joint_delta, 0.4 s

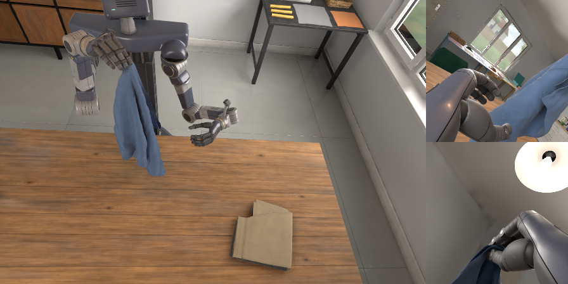R joints -15 94 -8 81 34 -62 4, 509 95 1492, 61 73 -31, 20 23 95, 0, tips 17 39 125, 21 53 126, 4 48 126, -12 47 122, -28 49 109. L joints 58 28 -7 94 101 -91 21, 441 311 1081, 15 -99 -4, -97 -14 -21, 49, tips 15 -15 124, 21 -79 125, 4 -79 125, -13 -80 121, -27 -82 109. Torso joints 532. Base. Camera 1178 271 2044, -58 11 -81, 2 99 12

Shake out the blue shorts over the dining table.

R500500500500500500500500t504546472i497471485m501486491r500500500l500500500 L439567477413546497558501t500500500i500500500m500500500r500500500l500499500 B500500500
